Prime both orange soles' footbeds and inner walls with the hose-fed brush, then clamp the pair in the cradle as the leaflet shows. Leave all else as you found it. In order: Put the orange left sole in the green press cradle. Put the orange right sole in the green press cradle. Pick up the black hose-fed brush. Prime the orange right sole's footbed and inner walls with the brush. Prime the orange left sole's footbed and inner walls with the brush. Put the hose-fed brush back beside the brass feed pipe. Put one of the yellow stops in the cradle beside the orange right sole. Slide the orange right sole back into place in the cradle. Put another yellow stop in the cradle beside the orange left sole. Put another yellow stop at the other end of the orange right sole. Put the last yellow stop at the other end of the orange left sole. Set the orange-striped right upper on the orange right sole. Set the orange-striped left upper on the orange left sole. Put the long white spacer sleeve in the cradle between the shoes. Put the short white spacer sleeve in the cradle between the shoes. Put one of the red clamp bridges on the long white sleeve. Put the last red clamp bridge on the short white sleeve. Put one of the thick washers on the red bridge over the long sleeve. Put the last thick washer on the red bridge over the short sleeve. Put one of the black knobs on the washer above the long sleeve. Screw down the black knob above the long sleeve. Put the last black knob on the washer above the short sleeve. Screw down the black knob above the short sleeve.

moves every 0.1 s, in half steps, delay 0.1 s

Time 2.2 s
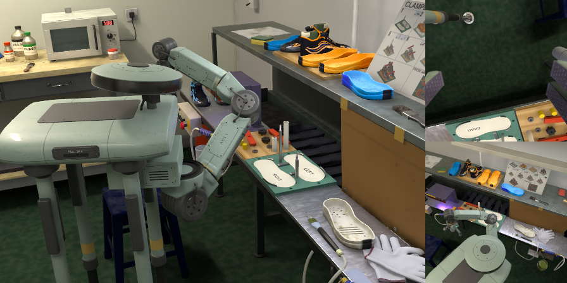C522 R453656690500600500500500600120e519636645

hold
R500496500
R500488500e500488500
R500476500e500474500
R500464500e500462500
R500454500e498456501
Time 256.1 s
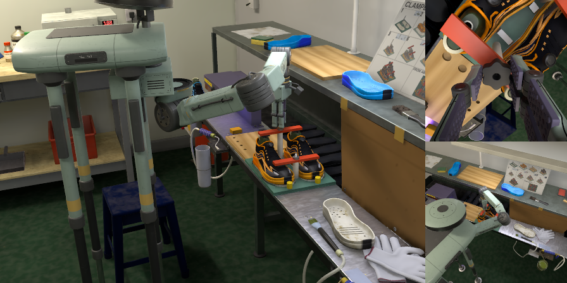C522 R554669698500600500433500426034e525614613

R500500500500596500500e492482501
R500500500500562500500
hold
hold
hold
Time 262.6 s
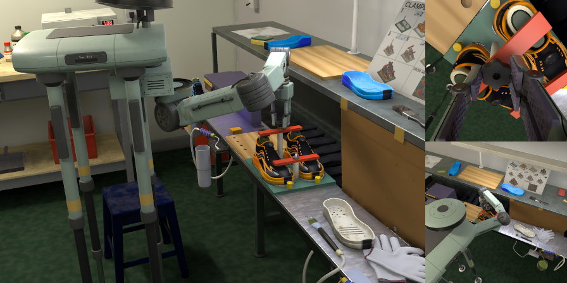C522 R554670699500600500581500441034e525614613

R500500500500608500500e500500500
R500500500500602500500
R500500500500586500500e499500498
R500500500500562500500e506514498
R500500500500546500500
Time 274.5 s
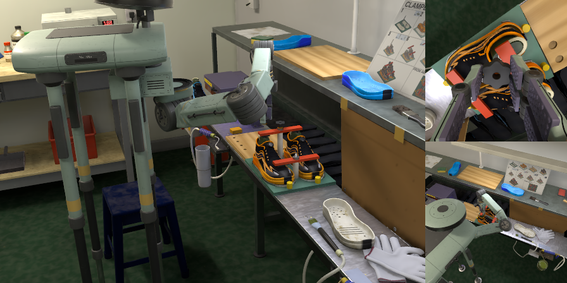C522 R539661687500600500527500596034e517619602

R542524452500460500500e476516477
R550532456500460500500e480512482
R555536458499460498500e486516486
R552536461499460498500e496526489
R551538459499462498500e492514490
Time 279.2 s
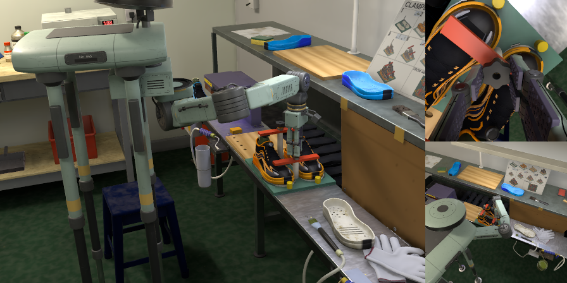C522 R564683664500600500437500422034e506616595

R500502500500614500500e502504499
R500502500500610500500
R500502500500596500500e497488503
R500502500500560500500
R500502500500522500500
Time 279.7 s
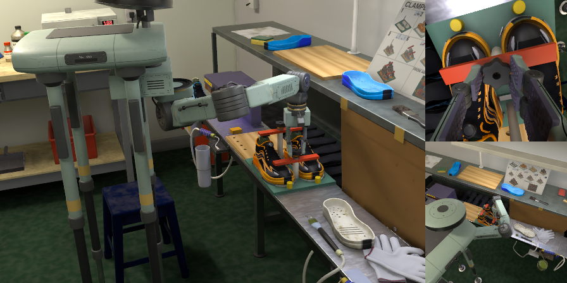C522 R564683664500600500400500503034e506615595

hold
hold
R500502500500500500510
R500502500500492500500
R500502500500460500500
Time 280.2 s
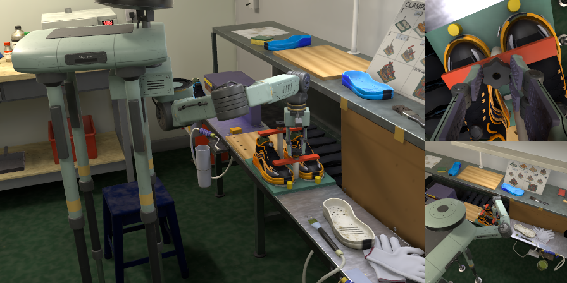C522 R564684664500600500400500506039e506615595

R500500500500424500500
R500500500500400500500
R501500502500390500500
R501500502500386500500e511538494
R501500502500384500500
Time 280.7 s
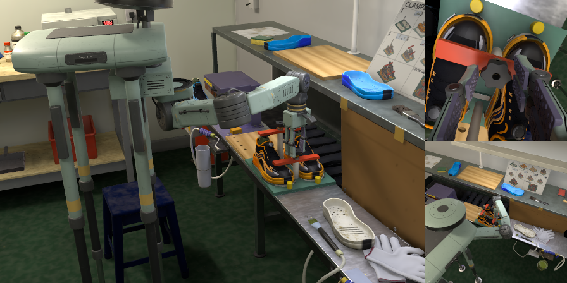C522 R564684664500600500430500429044e507622593

R500500500500384500500
R500500500500384500500
R498500501500386500500
R500500500500386500500
R500500500500384500500
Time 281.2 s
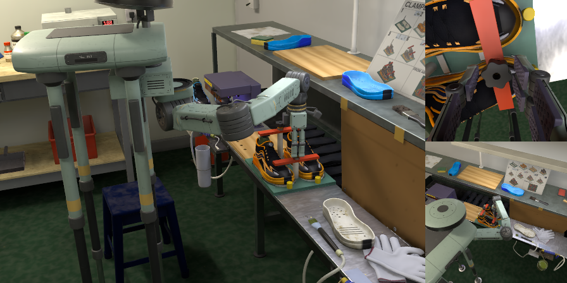C522 R564684664500600500516500401044e509629593

R500500500500386500500e506530498
R498500501500386500500
R499500498500386500500
R500500500500386500500
R500500500500386500500e501494502
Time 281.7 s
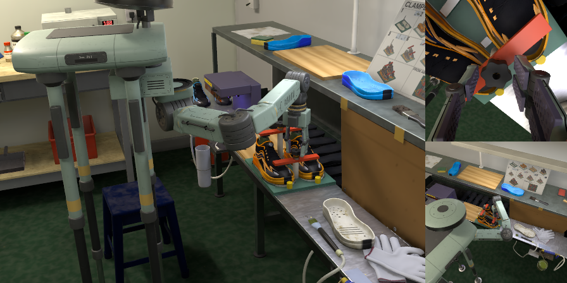C522 R564683664500600500593500462044e510635592

R500502500500386500500e498486501
R499500498499388498500
R500500500500386500500
R500500500500386500500e500500500
R500500500500386500500e495486498
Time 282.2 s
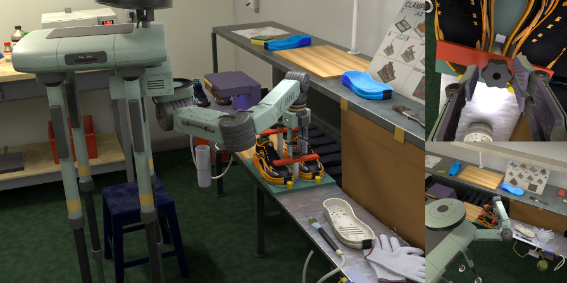C522 R564684664500600500574500567044e510636592

R499500498500384500500
R500500500500386500500
R500500500500386500500e502512499
R500500500500392500500e499482503
R500500500500406500500
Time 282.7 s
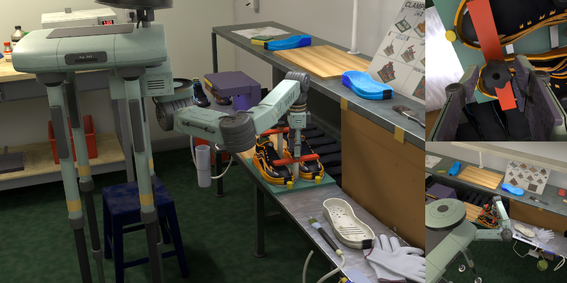C522 R564684664500600500491500600044e510637592

R502500499500440500500
hold
R500500500
R498500501500500500483
hold
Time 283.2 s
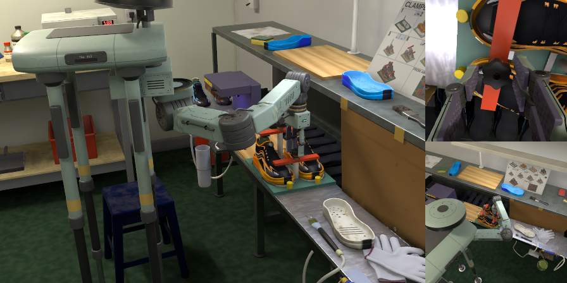C522 R564684664500600500456500590043e510635592

R500500500
hold
hold
hold
hold
